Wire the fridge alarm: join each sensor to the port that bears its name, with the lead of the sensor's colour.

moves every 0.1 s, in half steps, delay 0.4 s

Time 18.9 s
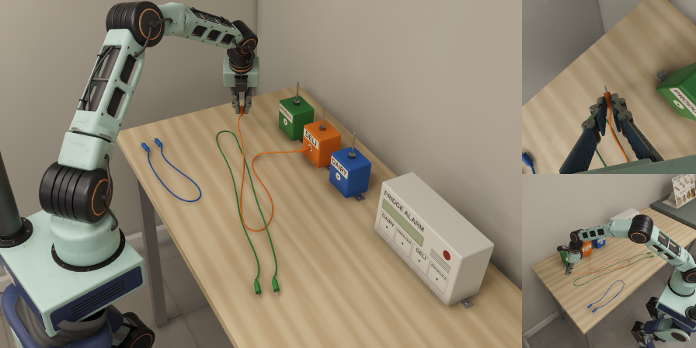C539 R489743633500594535600500500012e436642550

R549500408498518500500e511476466
R549500412498518500500e513480468
R549502408498520500500e513480468
R547500410500520500500e513482468
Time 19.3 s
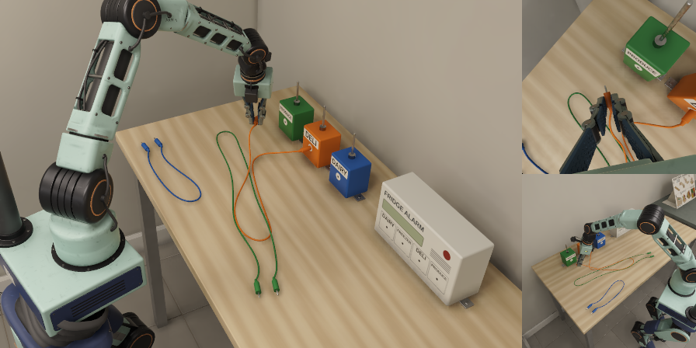C539 R501740610506594534599500483012e437630538

R547500410500520500500e515486470
R549500408498518500500e517490473
R551500408500518500500e519490473
R549500410500518502500
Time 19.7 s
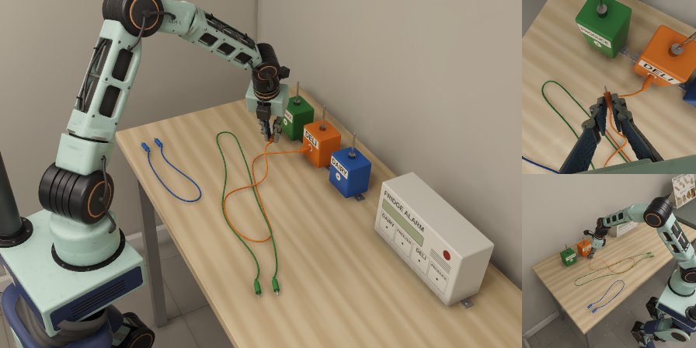C539 R512740590511594533595500469012e440626531

R547500410498520500500
R549500410498520500500
R549500410498520500500
R547502410500518500500
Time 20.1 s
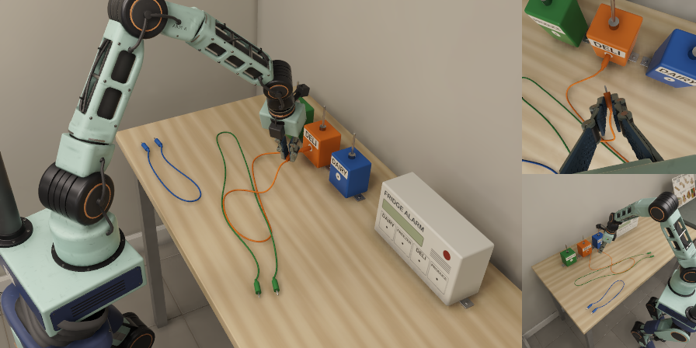C539 R521740572514594532590501457012e443624526

R547500408500518500500e523504483
R549500408498520500500
R549500414498520500500
R549500412500518498500
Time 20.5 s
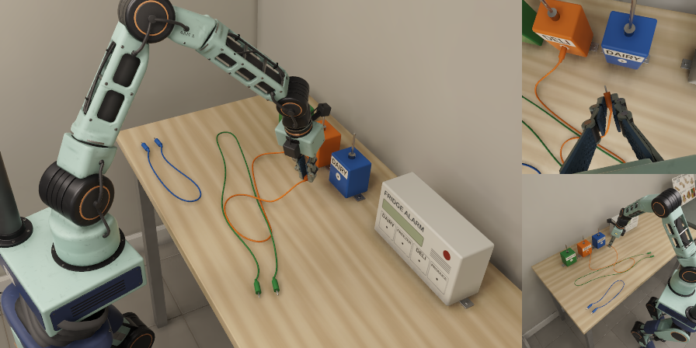C539 R533740549519594528582501443012e450623518

R549500408500518498500
R549500408498520500500
R547500412498520500500e536518487
R549502412500518498500e539520485
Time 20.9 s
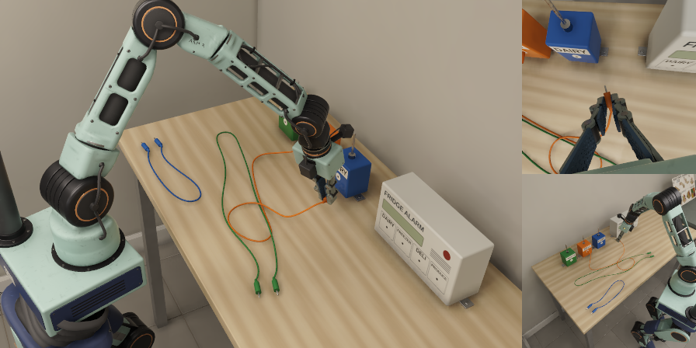C539 R543740532522594525574500433012e454624516

R549502412500518498500
R553504410500520500500
R555508416500520500500
R558518428498516498500
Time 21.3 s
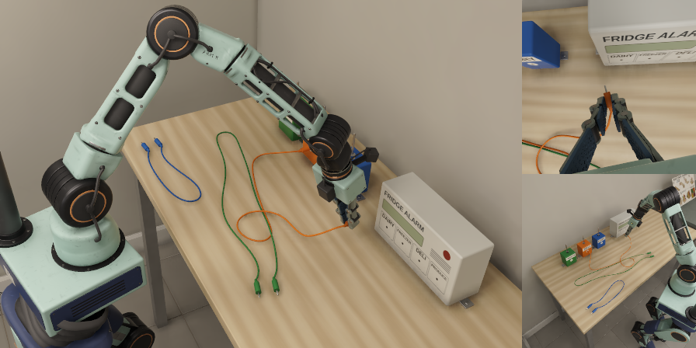C539 R553740512526594522563500423012e461627511

R558524444498514498500
R549528472500510498500
R534528495500506498500
R518516503
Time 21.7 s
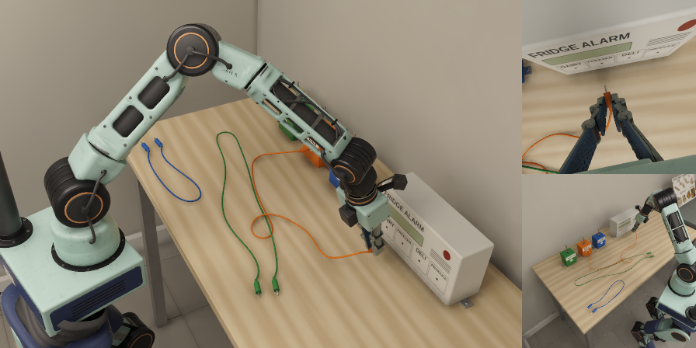C539 R567742491529594517551500414012e474635505

hold
R500500502500500500500
R500500502
hold
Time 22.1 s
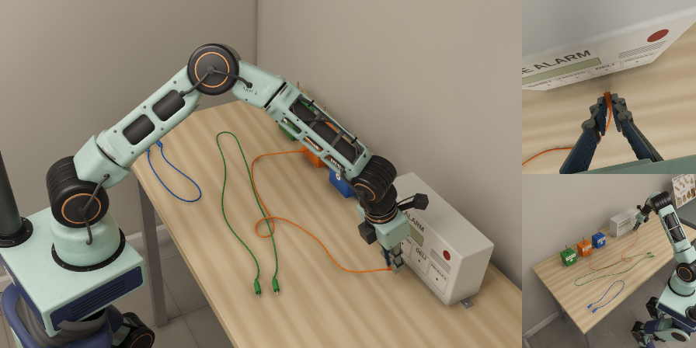C539 R575748487530594516546500411012e481641504

hold
R504500500
R508500500
R510500498
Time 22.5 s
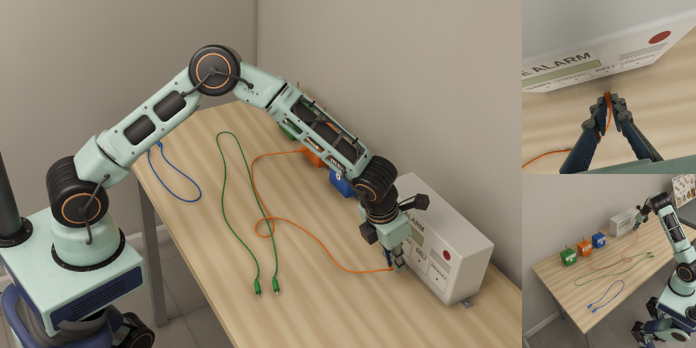C539 R575748487530594516546500411012e481642504

R510498498
R510498500
R510500500500502500500
R510500500e506510506
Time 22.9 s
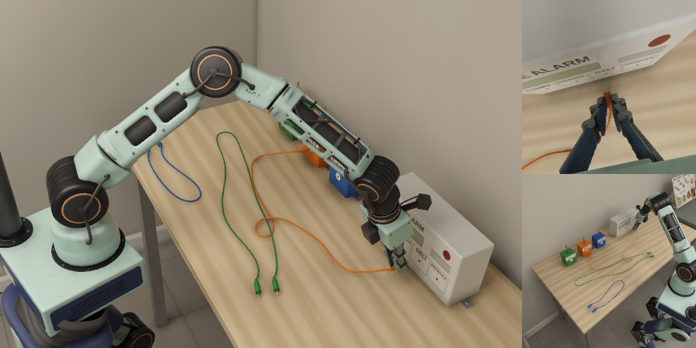C539 R576748487530594516546500411012e481642504

R510498500e506510504
R510500502e506508502
R510500502
R510500504
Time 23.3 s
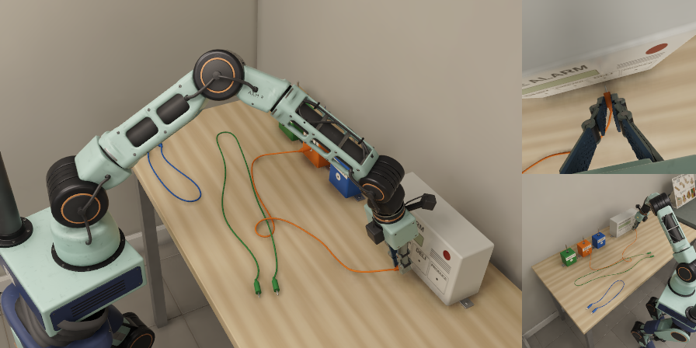C539 R579748487530594515545500411012e483644504

R508500504
R508500504
R510500504
R510500504
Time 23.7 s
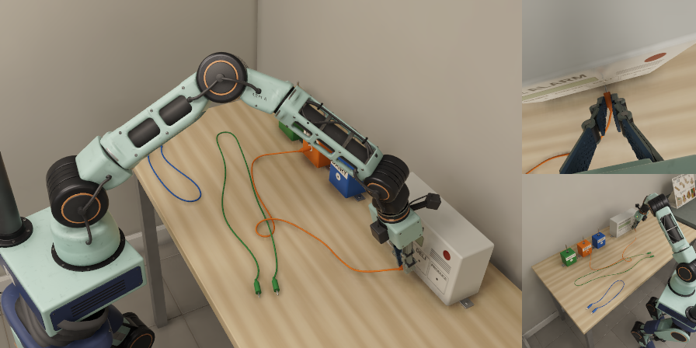C539 R581747488530594515545500411012e484646504

R510500506
R512500506
R516500509
R516500509
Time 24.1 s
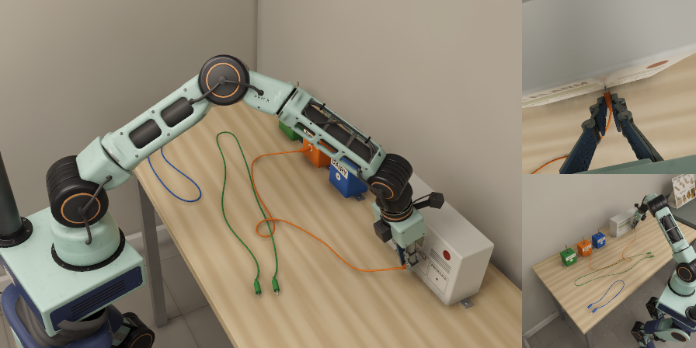C539 R583747489530594515545500411012e485647504

R516500509
R520500511
R524500513
R526500513
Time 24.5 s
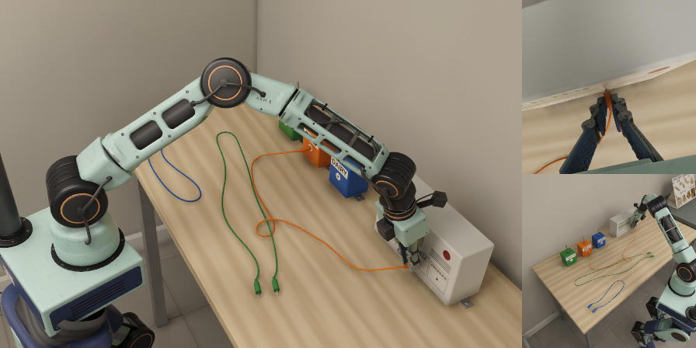C539 R584747489529594515545500411012e486649504

R528500515
hold
hold
R510500504
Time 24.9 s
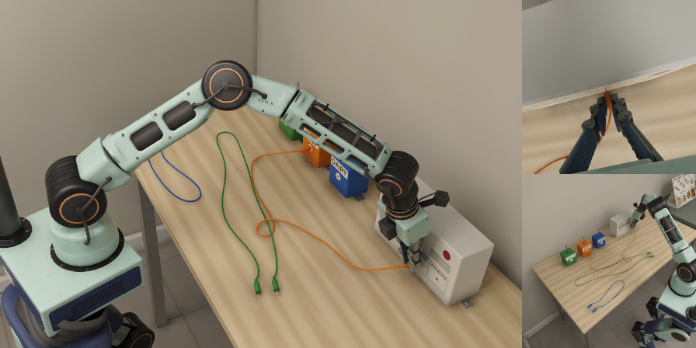C539 R584747489528595515546501411012e487650504

R500500500
R498500500
R498500500
hold
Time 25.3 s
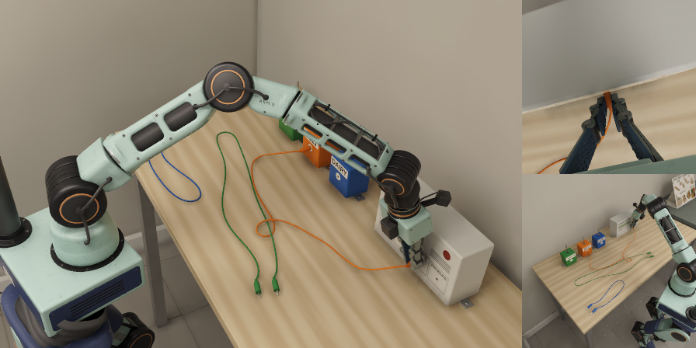C539 R585747490528595515545500411012e487650504

hold
hold
R498500500500500500515
hold
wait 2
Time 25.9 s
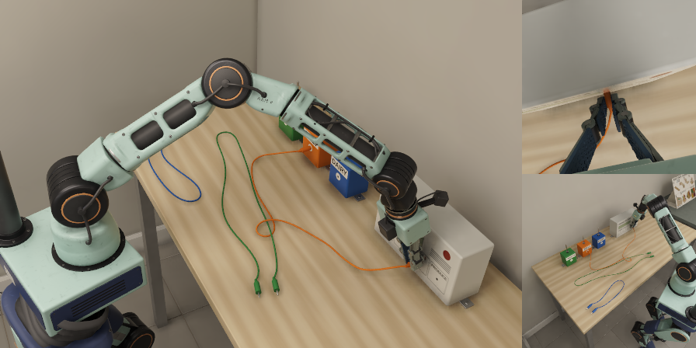C539 R585748490530594515545500411012e486649504

hold
hold
R484480491
R468460487500504500500
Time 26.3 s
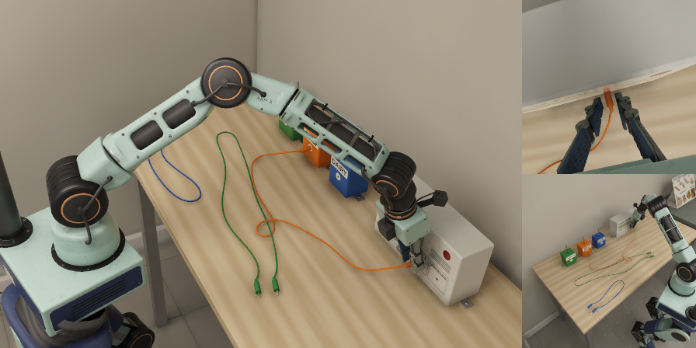C539 R584748490530594515545500411027e486649505

R454456486502516500500
R448466490500526500500
R448476490500532500500e453462534
R450482494500536502500e457472537
R452488496500536502500e457476535
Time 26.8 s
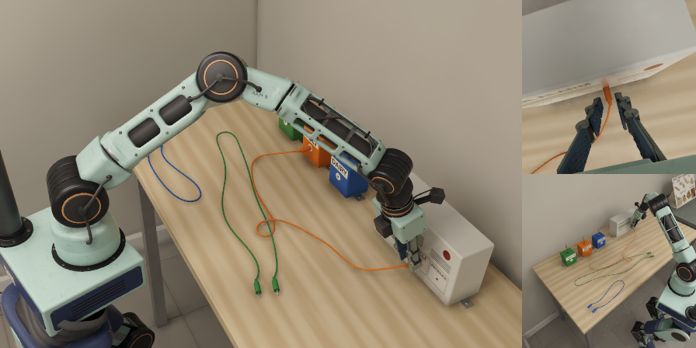C539 R581743488531594515544500410027e483644504

R454490496500534502500
R452494496500536502500
R452494496498536500500
R452496498498536500500
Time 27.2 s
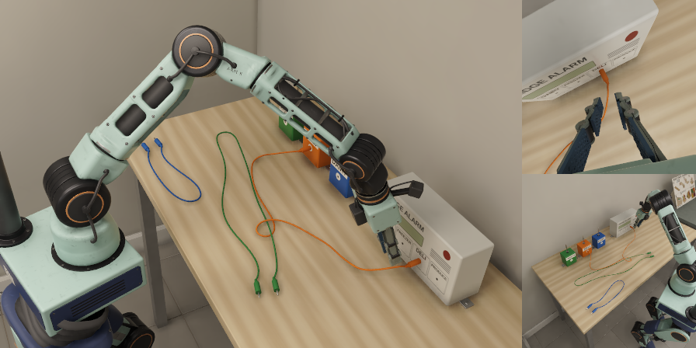C539 R570737486534594508522501402027e472635511

R452496498500536502500
R450498498500536502500
R452498498500534502500
R452500498500536502500
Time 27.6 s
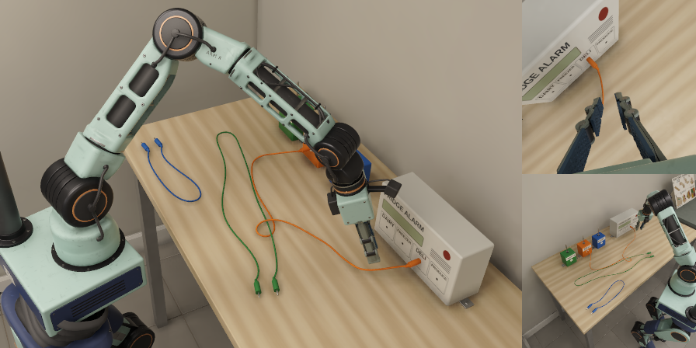C539 R559735485534594499495501400027e463630517

R454500498498536500500e468514547
R452502500498536500500e466518551
R450500500500534502500e470518545
R452502498500536502500e473520541
